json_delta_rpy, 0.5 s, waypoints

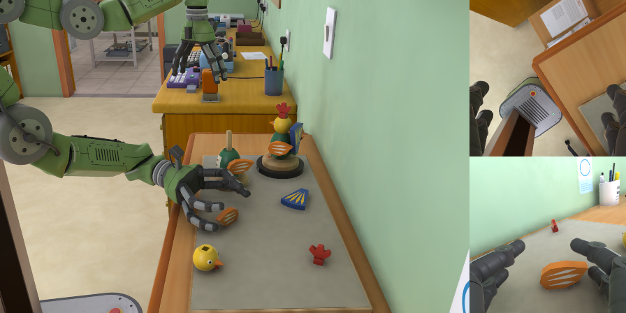R 452 -173 52, 72 -69 -8, -69 -70 -18, 50, tips 19 -33 147, 18 33 147, -18 56 147, -18 -56 147. L 442 294 194, 0 0 -100, 74 -67 0, 126, tips 18 74 147, 18 -74 147, -18 -74 147, -18 74 147. Base. Camera 341 -873 492, 16 89 -43, 99 -17 1

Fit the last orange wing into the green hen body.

{"right": {"position": {"x": -26.3, "y": -18.0, "z": 11.8}, "rotation": {"roll": 21.5, "pitch": 5.8, "yaw": -18.5}, "grip": 0.20, "thumb": {"thumb_x": 0.0, "thumb_y": 11.9, "thumb_z": 0.0}, "index": {"index_x": 0.0, "index_y": -12.3, "index_z": 0.0}, "middle": {"middle_x": 0.0, "middle_y": -21.4, "middle_z": 0.0}, "ring": {"ring_x": 0.0, "ring_y": 21.4, "ring_z": 0.0}}, "left": {"position": {"x": -0.2, "y": -0.2, "z": 0.2}}}
